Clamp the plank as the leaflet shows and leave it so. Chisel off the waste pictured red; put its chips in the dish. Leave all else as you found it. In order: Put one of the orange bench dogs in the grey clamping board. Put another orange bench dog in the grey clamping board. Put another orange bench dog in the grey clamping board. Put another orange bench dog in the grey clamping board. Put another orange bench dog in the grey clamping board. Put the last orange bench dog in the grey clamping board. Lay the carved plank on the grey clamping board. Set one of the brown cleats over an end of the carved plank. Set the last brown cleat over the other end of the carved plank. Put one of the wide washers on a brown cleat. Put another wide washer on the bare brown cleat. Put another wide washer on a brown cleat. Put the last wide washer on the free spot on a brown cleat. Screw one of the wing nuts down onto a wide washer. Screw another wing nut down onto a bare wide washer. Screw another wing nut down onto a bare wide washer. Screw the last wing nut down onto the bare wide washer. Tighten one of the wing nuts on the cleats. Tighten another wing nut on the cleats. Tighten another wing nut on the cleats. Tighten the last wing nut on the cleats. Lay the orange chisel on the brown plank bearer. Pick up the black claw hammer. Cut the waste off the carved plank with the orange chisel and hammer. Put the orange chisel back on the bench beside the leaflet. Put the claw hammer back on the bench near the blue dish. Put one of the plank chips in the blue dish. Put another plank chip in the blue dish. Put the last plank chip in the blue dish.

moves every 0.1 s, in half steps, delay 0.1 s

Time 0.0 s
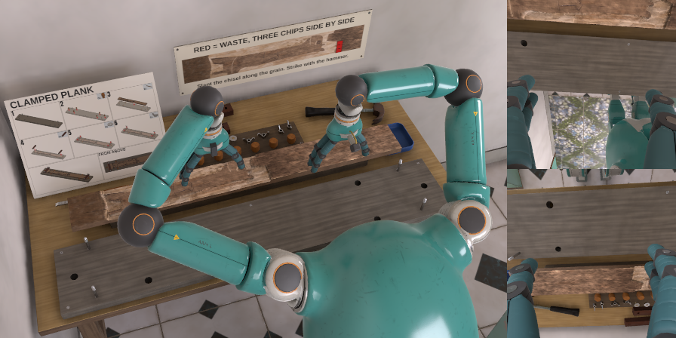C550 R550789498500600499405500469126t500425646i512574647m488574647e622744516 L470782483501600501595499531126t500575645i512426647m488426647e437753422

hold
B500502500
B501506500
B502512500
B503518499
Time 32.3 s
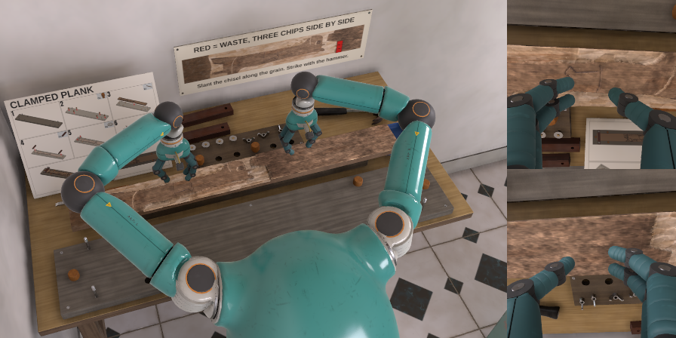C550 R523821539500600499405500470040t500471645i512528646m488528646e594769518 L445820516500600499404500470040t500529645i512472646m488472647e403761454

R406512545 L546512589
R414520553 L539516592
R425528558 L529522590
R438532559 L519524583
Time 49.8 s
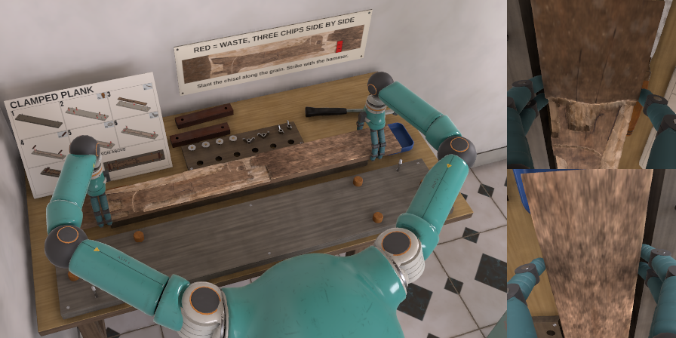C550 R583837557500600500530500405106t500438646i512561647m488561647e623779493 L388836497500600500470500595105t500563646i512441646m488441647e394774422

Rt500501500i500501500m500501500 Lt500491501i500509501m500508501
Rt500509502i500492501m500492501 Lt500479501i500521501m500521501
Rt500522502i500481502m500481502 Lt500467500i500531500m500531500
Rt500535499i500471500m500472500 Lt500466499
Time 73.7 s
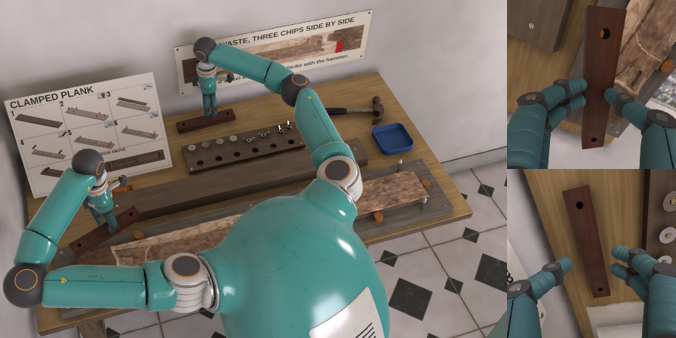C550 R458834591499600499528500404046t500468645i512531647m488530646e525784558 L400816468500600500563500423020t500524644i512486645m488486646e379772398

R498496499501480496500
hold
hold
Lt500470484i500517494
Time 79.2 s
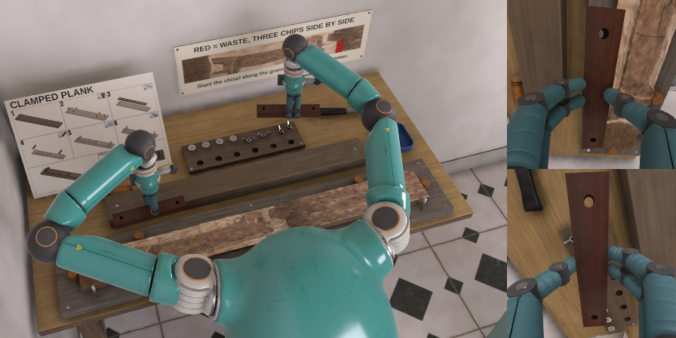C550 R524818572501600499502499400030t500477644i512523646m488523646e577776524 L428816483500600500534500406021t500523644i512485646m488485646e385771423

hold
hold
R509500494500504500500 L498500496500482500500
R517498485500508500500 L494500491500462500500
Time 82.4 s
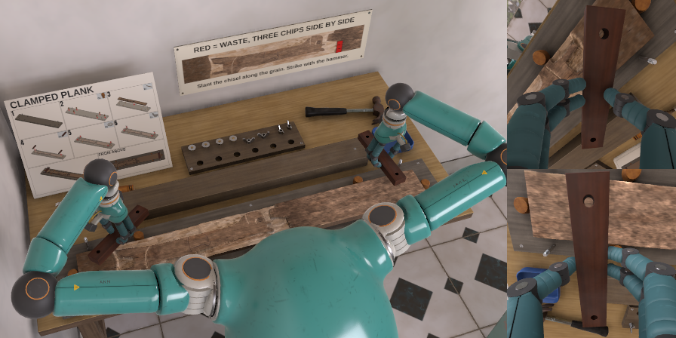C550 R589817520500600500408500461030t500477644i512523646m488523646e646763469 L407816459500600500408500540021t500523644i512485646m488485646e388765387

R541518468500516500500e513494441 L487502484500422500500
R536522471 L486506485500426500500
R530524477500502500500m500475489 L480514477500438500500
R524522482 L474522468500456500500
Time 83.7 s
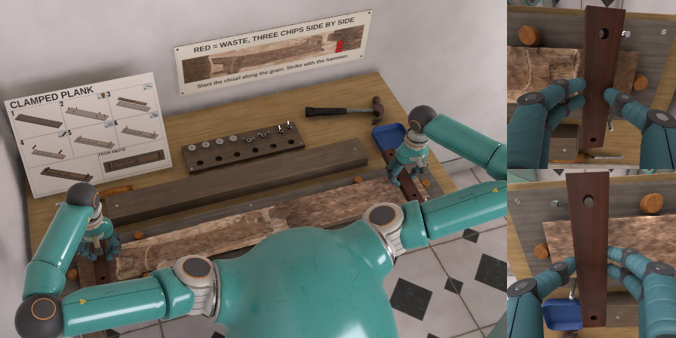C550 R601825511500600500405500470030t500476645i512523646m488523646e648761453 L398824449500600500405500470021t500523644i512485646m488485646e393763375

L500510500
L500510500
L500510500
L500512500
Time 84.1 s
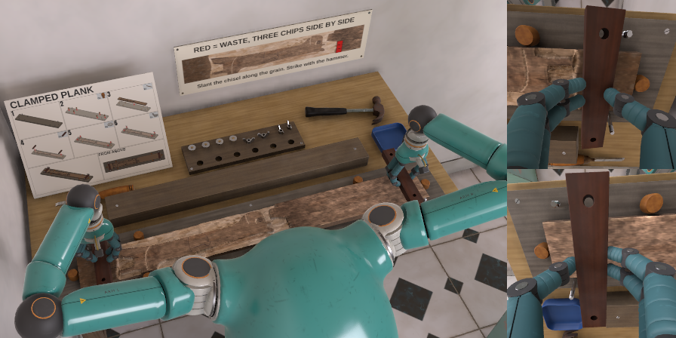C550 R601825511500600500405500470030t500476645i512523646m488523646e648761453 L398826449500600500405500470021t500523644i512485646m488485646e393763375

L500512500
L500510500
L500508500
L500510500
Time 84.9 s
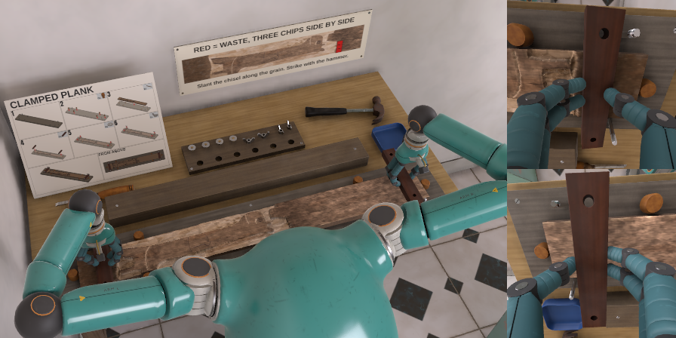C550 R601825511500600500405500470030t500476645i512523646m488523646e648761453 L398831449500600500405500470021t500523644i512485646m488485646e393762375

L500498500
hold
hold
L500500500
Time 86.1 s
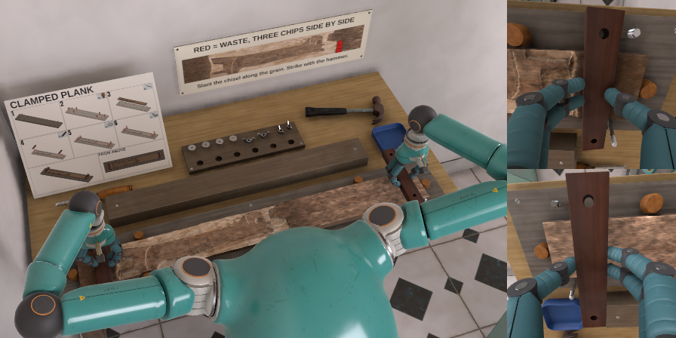C550 R601825511500600500405500470030t500476645i512523646m488523646e648761453 L398831449500600500405500470024t500525644i512484646m488484647e393762375

L492498497t500509501i500486500m500486500
L493498500t500507501
L496498499t500503501
Li500495500
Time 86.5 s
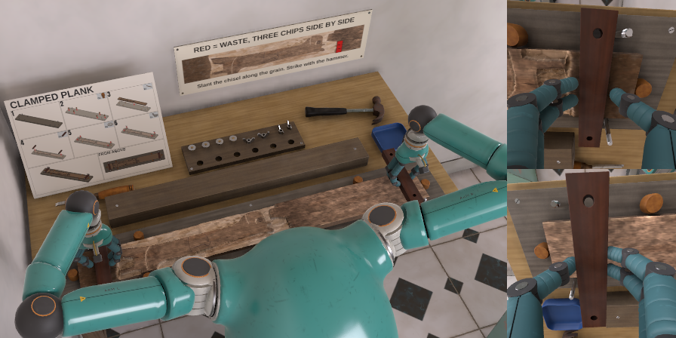C550 R601825511500600500405500470030t500476645i512523646m488523646e648761453 L396831449500600500405500470043t500532645i512472646m488472647e394762375

Lm500498500
hold
hold
L500510500
L500518500
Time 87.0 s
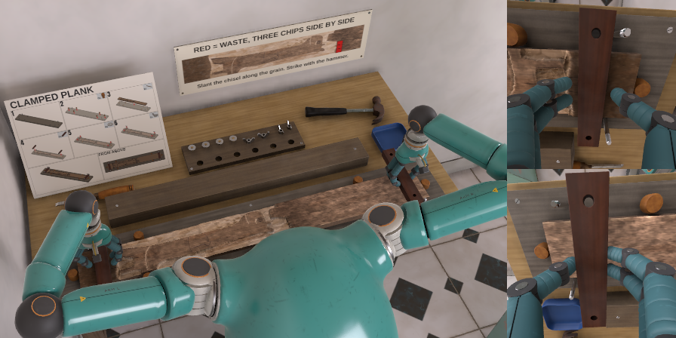C550 R601825511500600500405500470030t500476645i512523646m488523646e648761453 L396831449500600500405500470045t500532645i512469646m488469647e394762375

L500520500
L498518499502502501500
hold
hold
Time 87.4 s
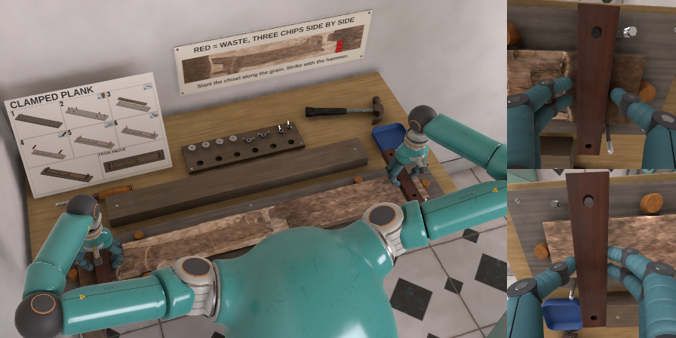C550 R601825511500600500405500470030t500476645i512523646m488523646e648761453 L396835449500600500404500471045t500532645i512469646m488469647e394762375

L500500500
Lt500496500i500504500m500505500
hold
Lt500496500i500504500m500505500
Lt500496500i500504500m500505500
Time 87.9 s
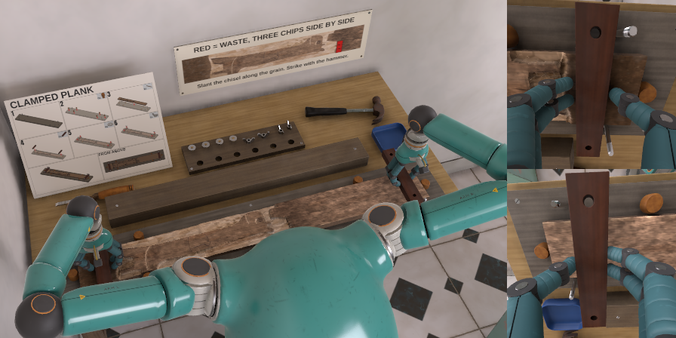C550 R601825511500600500405500470030t500476645i512523646m488523646e648761453 L396835449500600500404500471039t500529645i512472646m488473647e394762375

Lt500496500i500504500m500505500
Lt500496500i500504500m500505500
Rt500528489i500477492m500475488 Lt500501501i500504501m500500499
Lt500495499i500503500m500505499
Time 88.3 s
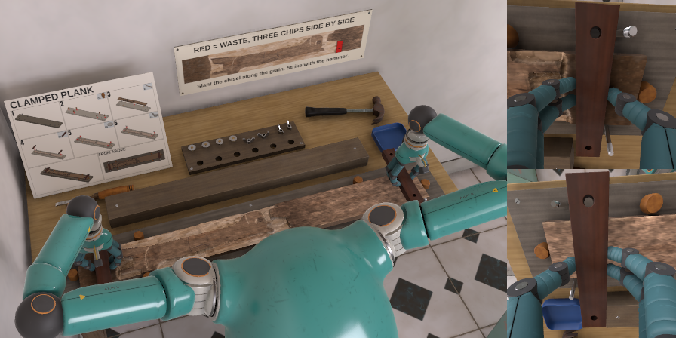C550 R601825511500600500405500470030t500476645i512523646m488523646e648761453 L396835449500600500404500471033t500526645i512475646m488476647e394762375

Lt500483494i500511497m500514496
Lt500472488i500519493m500522493
L502488501t500470486i500522491m500524491
L508466503t500470486i500523491m500525491
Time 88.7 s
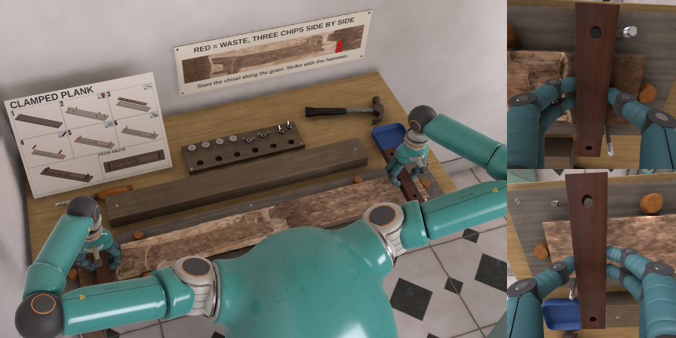C550 R601825511500600500405500470030t500475645i512522646m488522645e648761453 L396835449500600500404500471030t500524645i512477646m488477646e394762375

L511452502500498500500
L511450502t500471487
L506464502
L503484502
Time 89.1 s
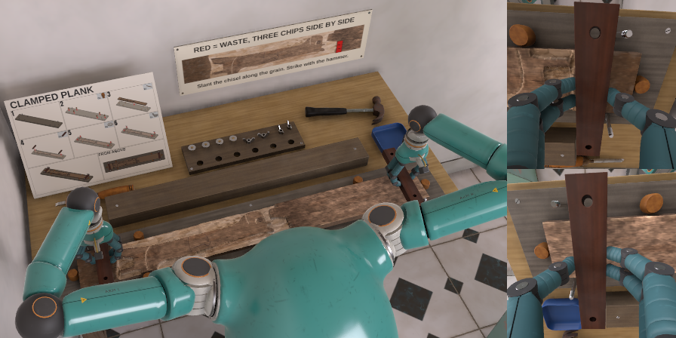C550 R601825511500600500405500470030t500475645i512522646m488522645e648761453 L398825449500600500405500470029t500524645i512477646m488477647e394762374

hold
hold
hold
R517500504498500499500 L485500494501498498500
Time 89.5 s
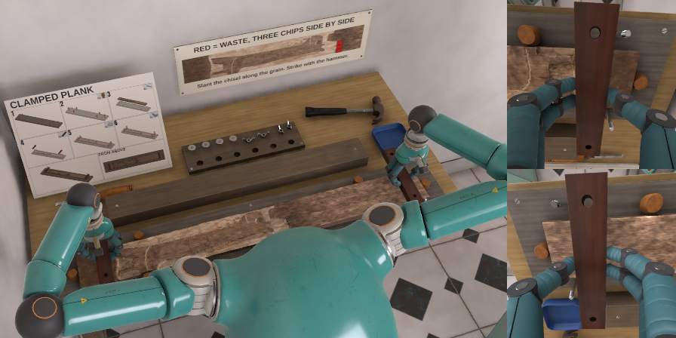C550 R601825511500600500405500470030t500475645i512522646m488522645e648761453 L398824449500600500405500470029t500524645i512477646m488477647e394762374

R530502509495498497500 L469502489e506504485
R537502510493498496500 L463502487501498498500
R537502510495498497500 L465502488501498498500
R529506507497500498500 L473506489
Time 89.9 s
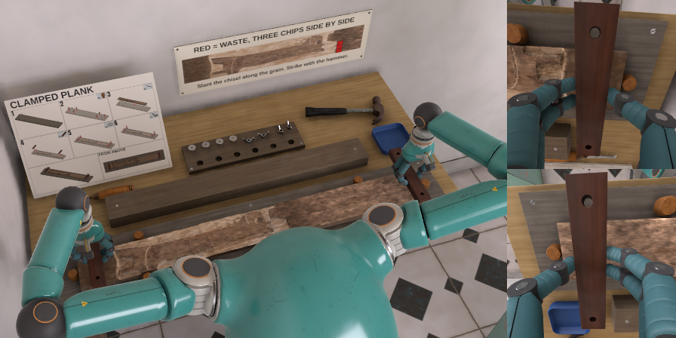C550 R608825513502600496405501469030t500475645i512522646m488522645e648761453 L391825447501600501405502469029t500524645i512477646m488477647e395762372

R518508505497500498500 L484508492
L492504497
Rt500530487m500477490
hold
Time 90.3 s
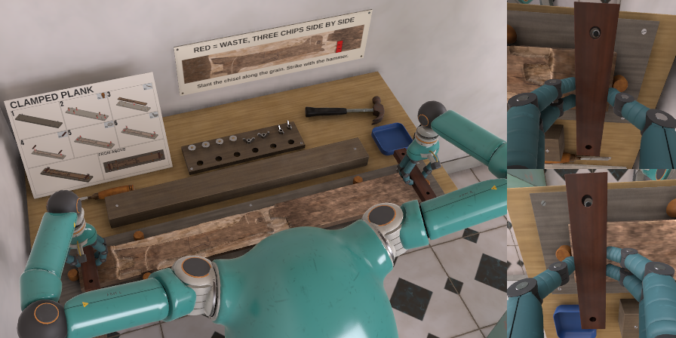C550 R610826514503600495405502469030t500475645i512522646m488522645e648761453 L389826446501600501405502469029t500524645i512477646m488477647e396762371

hold
R502500497
R502500494 L500500500
R502500494
R502502494
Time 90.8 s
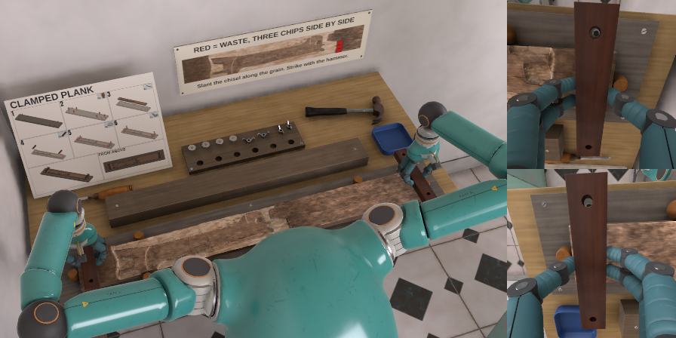C550 R611827513503600495405502469030t500475645i512522646m488522645e648760452 L389826446501600501405502469029t500524645i512477646m488477647e396762371

hold
hold
hold
R499498497 L500502500
R502498494 L498506499
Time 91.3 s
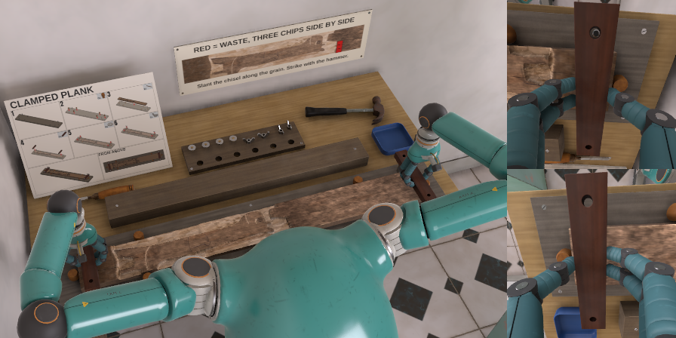C550 R611827512503600495405502469030t500475645i512522646m488522645e648760452 L389826446501600501405502469029t500524645i512477646m488477647e396762371

R503500492 L498508499
R502506494 L500508500
R502508497 L500510500
R501510498 L500510500
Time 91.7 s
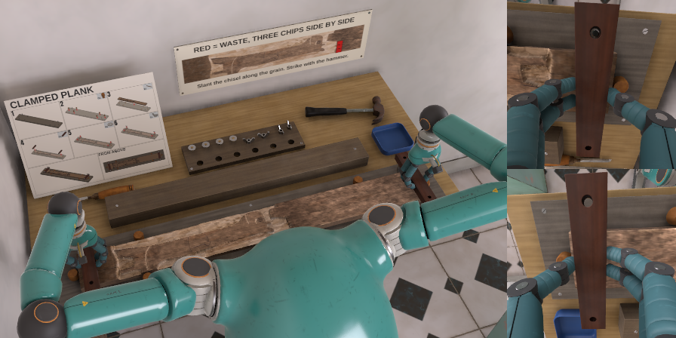C550 R611828511503600495405502469030t500475645i512522646m488522645e648760450 L389828446501600501405502469029t500524645i512477646m488477647e396761371

R500510500 L500510500
R500500500 L500500500
hold
hold
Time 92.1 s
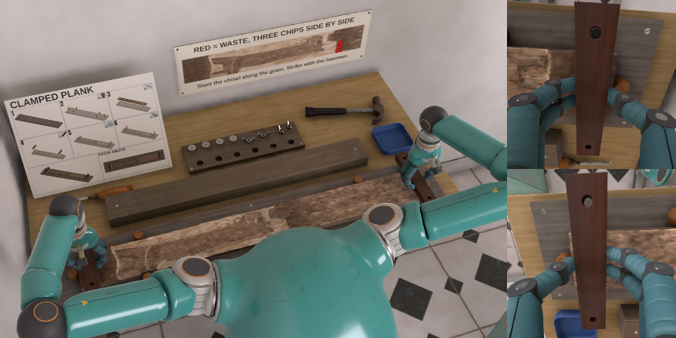C550 R611828511503600495405502469030t500475645i512522646m488522645e648760450 L389829446501600501405502469029t500524645i512477646m488477647e396761371

L500498500
hold
R500500500
hold
R500502500 L500502500
R500508500 L500506500
R500512500 L500508500
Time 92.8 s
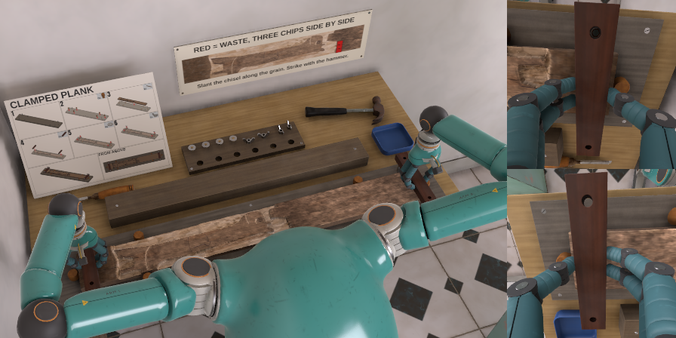C550 R611828511503600495405502469030t500475645i512522646m488522645e648760450 L389829446501600501405502469029t500524645i512477646m488477647e396761371

R500500500 L500498500
hold
hold
hold
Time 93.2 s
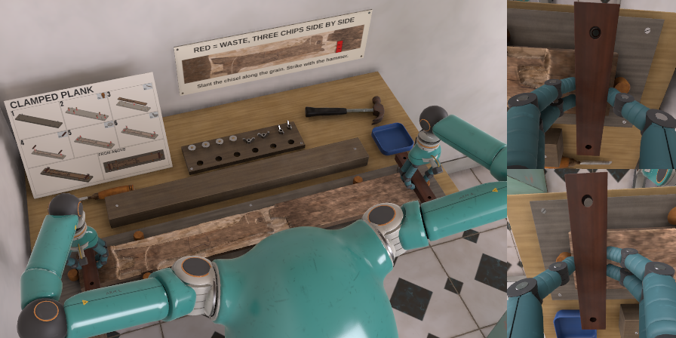C550 R611828511503600495405502469030t500475645i512522646m488522645e648760450 L389829446501600501405502469029t500524645i512477646m488477647e396761371

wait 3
R500504500 L500502500
R500508500 L500506500
R500512500 L500508500
R500500500 L500500500
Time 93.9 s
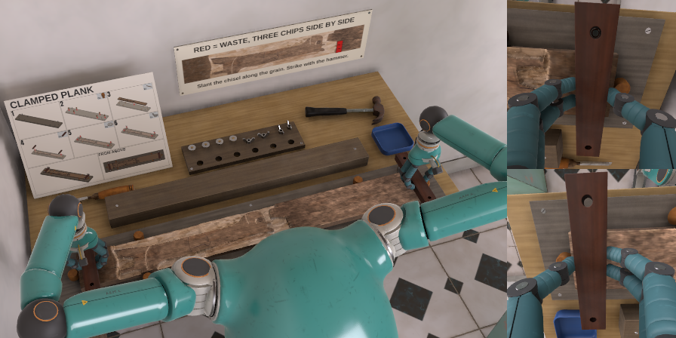C550 R611828511503600495405502469030t500475645i512522646m488522645e648760450 L389830446501600502405502469029t500524645i512477646m488477647e396761371

hold
hold
L500498500i500524490
hold
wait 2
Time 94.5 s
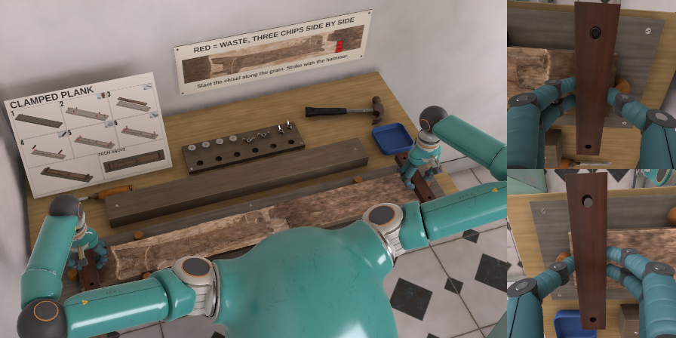C550 R611828511503600495405502469030t500475645i512522646m488522645e648760450 L389830446501600501405502469029t500524645i512477646m488477647e396761371

hold
L499502502
L499504502
L498504499
L499504497
hold
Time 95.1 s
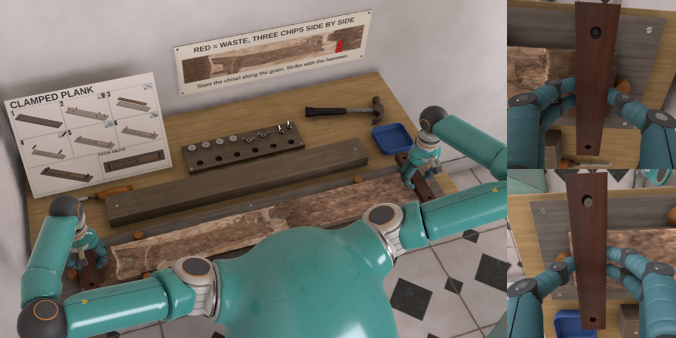C550 R611828511503600495405502469030t500475645i512522646m488522645e648760450 L389830446501600501405502469029t500524645i512477646m488477647e396761372

L501502498
L503502499
L502504501
L501504503
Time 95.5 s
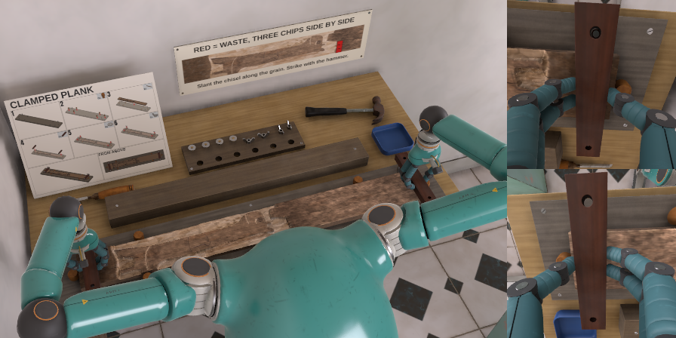C550 R611828511503600495405502469030t500475645i512522646m488522645e648760450 L389831446501600501405501469029t500524645i512477646m488477647e396761371

hold
Rt500530486i500479493m500478491 L499500502
L497500501500502500500
L498502499
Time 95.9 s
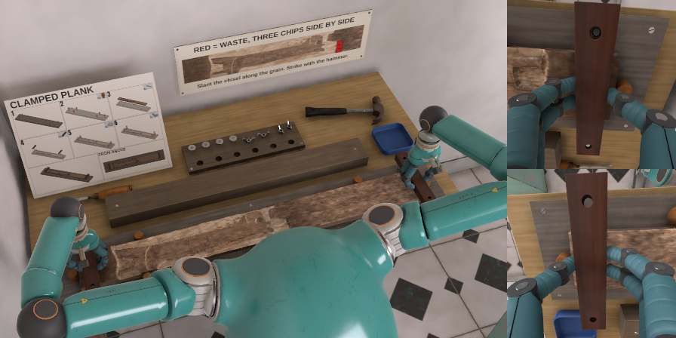C550 R611828511503600495405502469030t500476645i512522646m488522645e648760450 L389832446501600501405502469029t500524645i512477646m488477647e396761372

L501502498
L503502499
L503502499
L502504501
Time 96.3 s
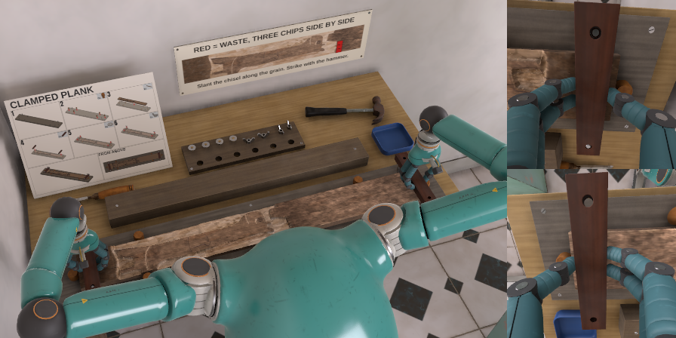C550 R611828511503600495405502469030t500476645i512523646m488522645e648760450 L389832446501600501405501469029t500524645i512477646m488477647e396761372

hold
L499502502
L497504501
L500504500
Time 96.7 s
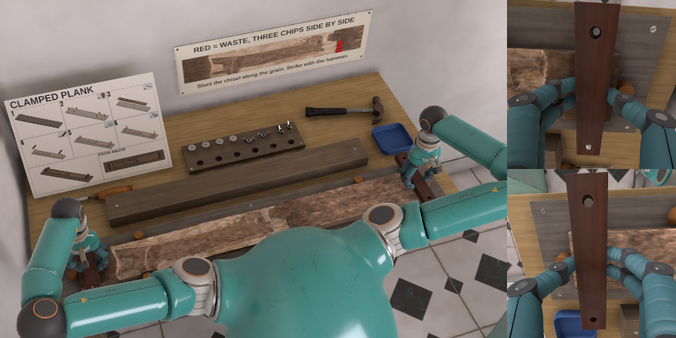C550 R611828511503600495405502469030t500476645i512523646m488522645e648760450 L389833446501600501405501469029t500524645i512477646m488477647e395761372

L501502498
hold
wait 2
R501498498
R502496494 L500500500
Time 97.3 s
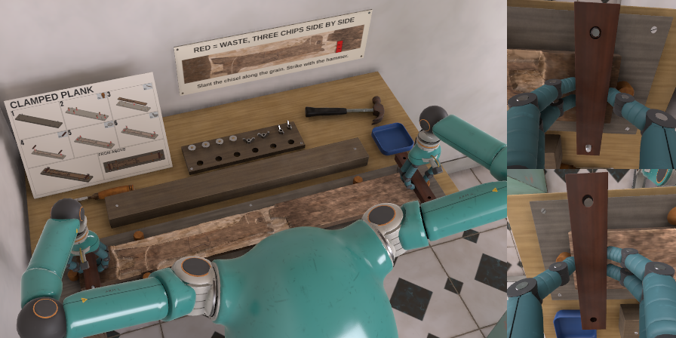C550 R611828511503600495405502469030t500476645i512523646m488522645e648760450 L389833446501600501405501469029t500524645i512477646m488477647e395761372

R503496492 L500502500
R502500494 Lt500472488
R499506497 L500502500
R500510500
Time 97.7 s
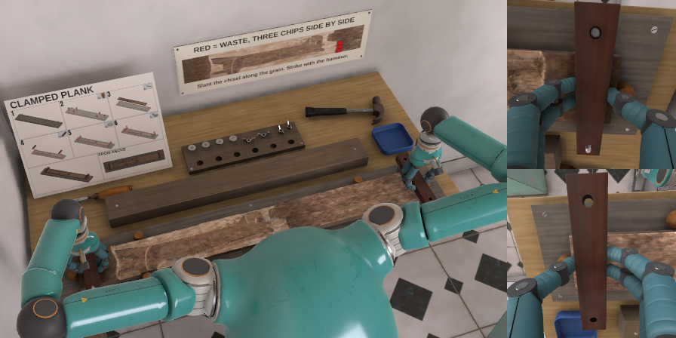C550 R612828510503600495405502469030t500476645i512523646m488522645e648759449 L389834446501600501405501469029t500524645i512477646m488477647e395761372

R500512500 L500502500
R500500500 L500498500
L502498501
hold
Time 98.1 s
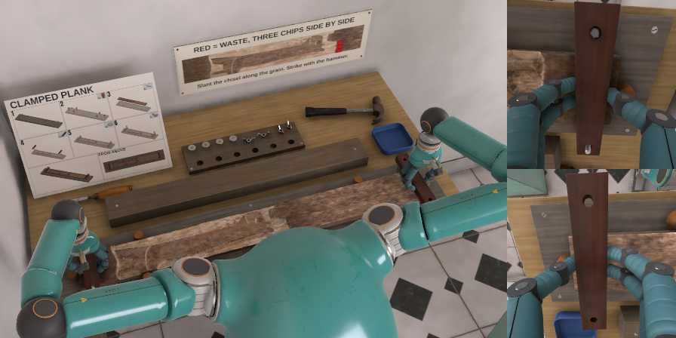C550 R612828510503600495405502469030t500476645i512523646m488523645e648759449 L389834446501600501405501469029t500524645i512477646m488477647e395761372

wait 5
R499502502i500477492
hold
R498502499
R499502497502498501500
R501502498
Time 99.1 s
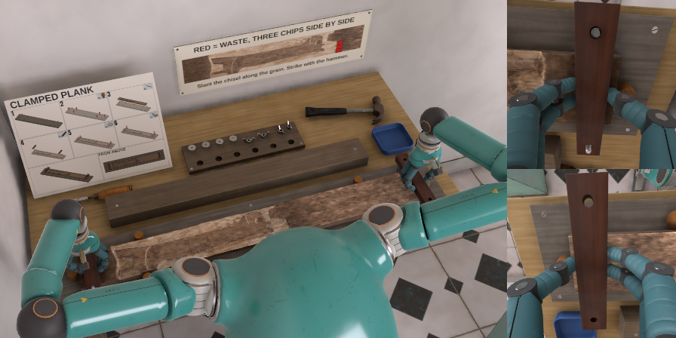C550 R612828510503600495405502469030t500476645i512523646m488523645e648759449 L389834446501600501405501469029t500524645i512477646m488477647e395761372

R503502499500500500500
hold
R502502501
hold
R501504503500502500500
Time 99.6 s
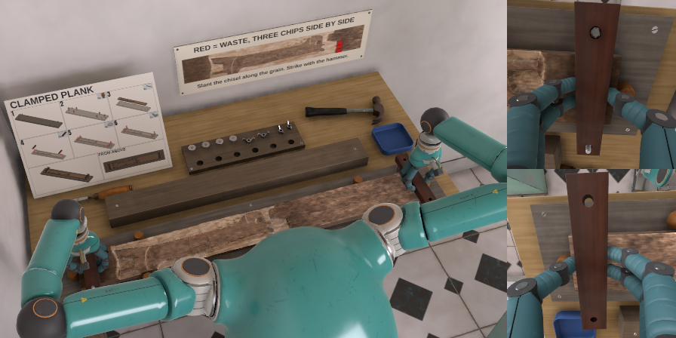C550 R612828510503600495405502468030t500476645i512523646m488523645e648759449 L389834446501600501405501469029t500524645i512477646m488477647e395761372

R499502502
R498502499
R499504497
R501502498
R503502499
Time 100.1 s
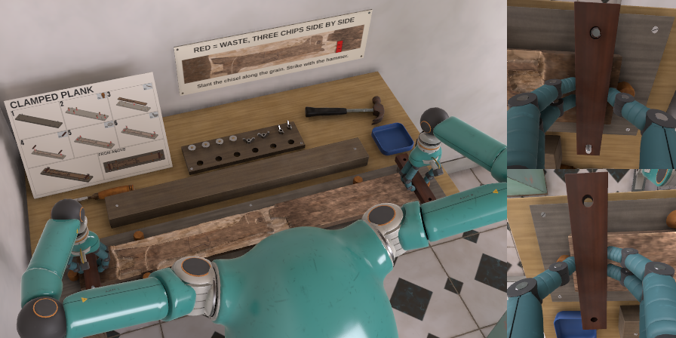C550 R612828510503600495405502469030t500476645i512523646m488523645e648759449 L389834446501600501405501469029t500524645i512477646m488477647e395761372

hold
R503502502
R502504501
R499502502
hold
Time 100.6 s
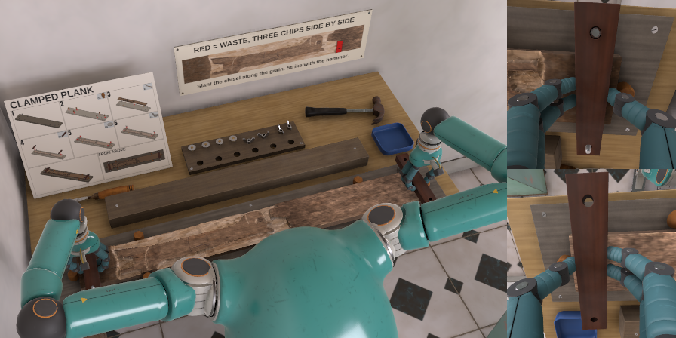C550 R612828510503600495405502469030t500476645i512523646m488523645e648759449 L389834446501600501405501469029t500524645i512477646m488477647e395761372

R500504500
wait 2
R500506500
R500510500
R500514500
R500518500 L501502503
R500500500 L501498503
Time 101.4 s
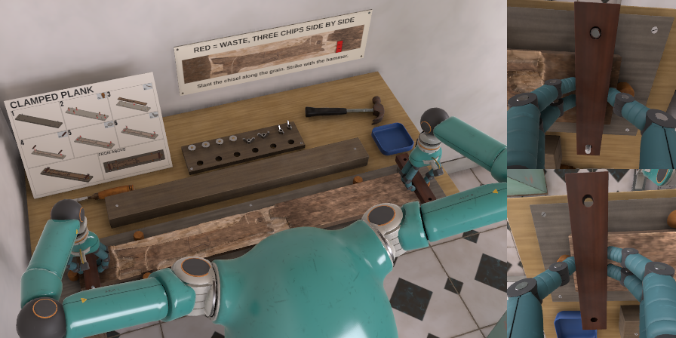C550 R612828510503600496405502469030t500476645i512523646m488523645e648759449 L389834446501600501405502469029t500524645i512477646m488477647e395761372

Ri500476491m500478493
hold
hold
hold
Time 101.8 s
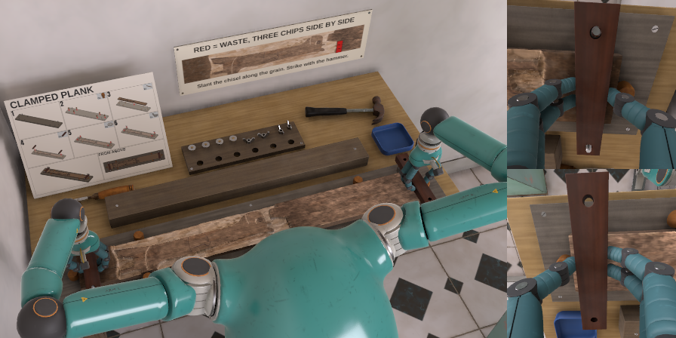C550 R612828510503600495405502469030t500476644i512523647m488523645e648759449 L389834446501600501405501469029t500524645i512477646m488477647e395761372

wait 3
R500502500
R498502499500498500500
R499502497
hold
R501502498
R503502499
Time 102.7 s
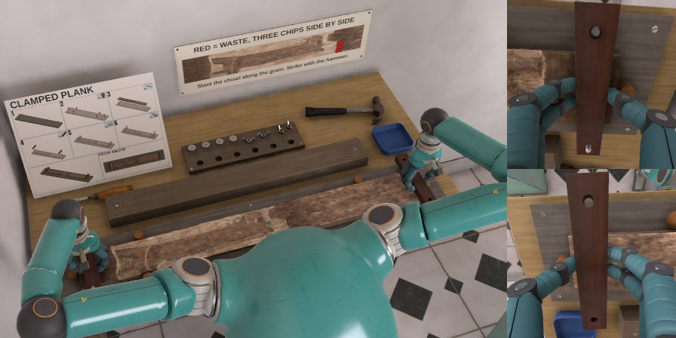C550 R612828510503600496405502468030t500476644i512523647m488523645e648759448 L389834446501600501405501469029t500524645i512477646m488477647e395761372

hold
R502504501
R501502503
R499502502500502500500
hold
R499504497 L500500500
hold
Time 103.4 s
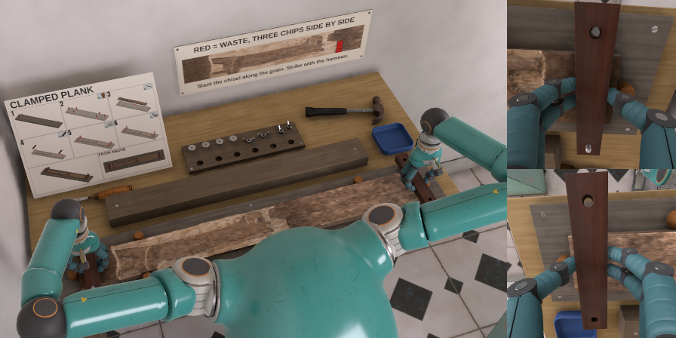C550 R612828510503600496405502469030t500476644i512523647m488523645e648759448 L389834446501600501405501469029t500524645i512477646m488477647e395761372

R501502498
R503502499
R503502502
hold
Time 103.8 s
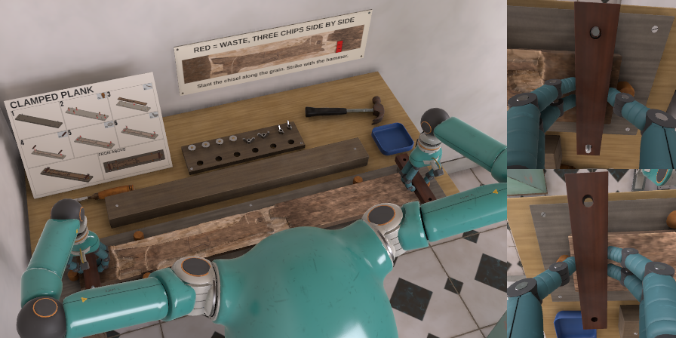C550 R612828510503600496405501469030t500477644i512523647m488523645e648759448 L389834446501600501405501469029t500524645i512477646m488477647e395761372

R501502503
R499504502
R500504500
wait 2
R500506500
R500510500 L502500501
R500514500 L502502501
R500518500
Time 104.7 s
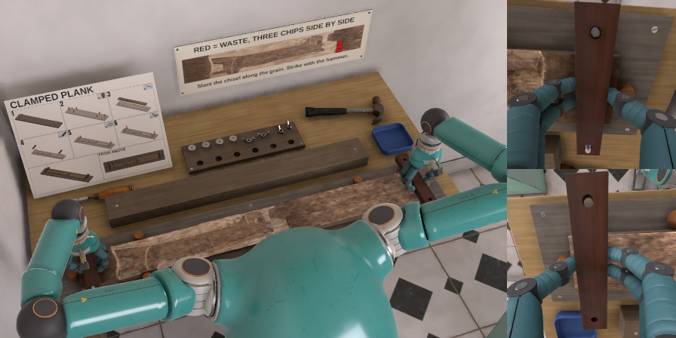C550 R612828510503600496405502469030t500477644i512523646m488523645e648759448 L389834446501600501405502469029t500524645i512477646m488477647e395761372

R500500500 L500498500
hold
hold
L500498500
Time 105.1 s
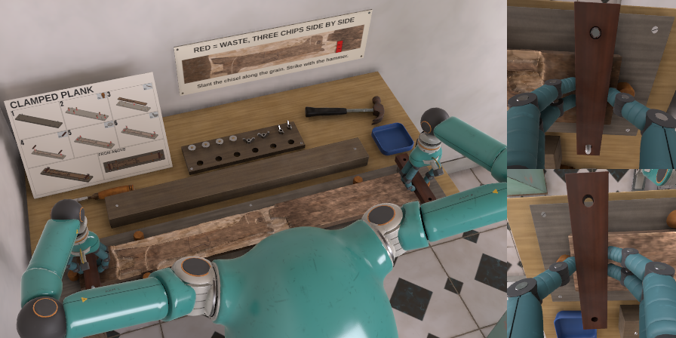C550 R612828510503600496405502469030t500477644i512523647m488523646e648759448 L389834446501600501405501469029t500524645i512477646m488477647e395761372

hold
hold
R498496506 L500502500
R497492512 L500504500
R494492520 Lt500472489i500525489m500525490
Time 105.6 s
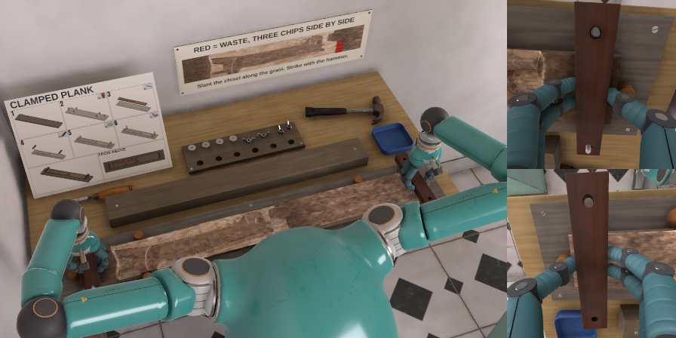C550 R611827511503600496405501469030t500477644i512523647m488523646e648759450 L389834446501600501405501469029t500524645i512477646m488477647e395761372

R493496524 L500502500
L500502500
R499500504
hold
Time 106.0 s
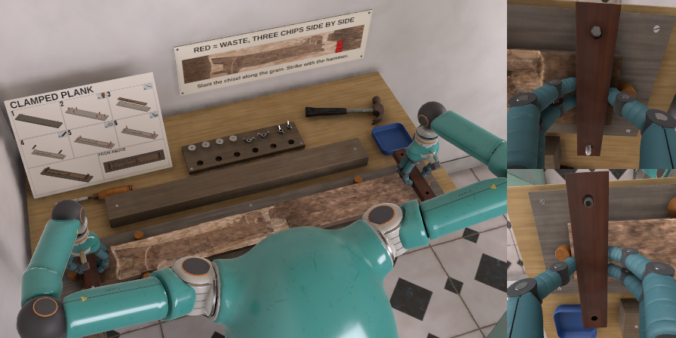C550 R610827514503600496405501469030t500477644i512523647m488523646e648759453 L389835446501600501405501469030t500525645i512478646m488478646e395761372

hold
R499502502
R501506503
R502508501
R502508501
